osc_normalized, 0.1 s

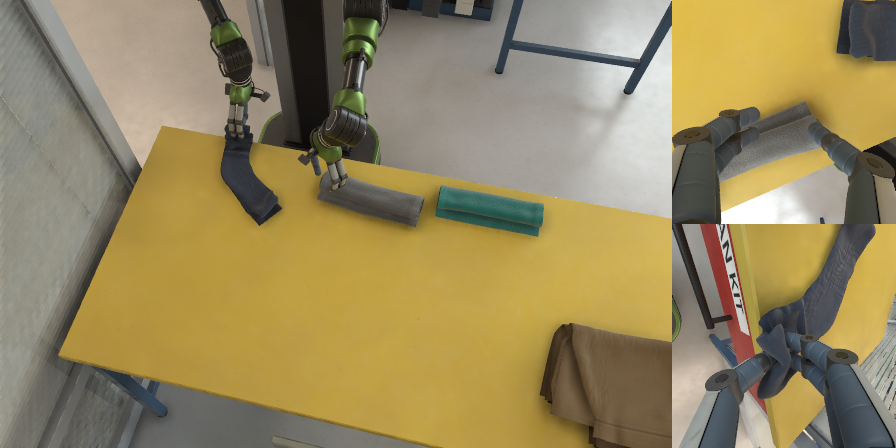R 316 -102 838, 65 1 -76, 76 1 65, 0, tips 0 -9 146, 12 7 148, -12 7 148. L 473 199 933, 21 0 -98, -60 -79 -13, 49, tips 0 33 145, 12 -33 146, -12 -33 146. Base. Camera 1317 472 2328, -45 -14 -88, -23 97 -3

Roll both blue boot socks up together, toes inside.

[0.025, 0.002, 0.019, -0.003, 0.084, 0.005, 1.00, 0.000, 0.006, -0.006, 0.000, -0.008, -0.001, 0.000, -0.012, -0.005, 0.000, 0.000, 0.000, 0.000, 0.000, 0.000, 0.22, 0.000, 0.000, 0.000, 0.000, 0.000, 0.000, 0.000, 0.000, 0.000, 0.000, 0.000, 0.000]
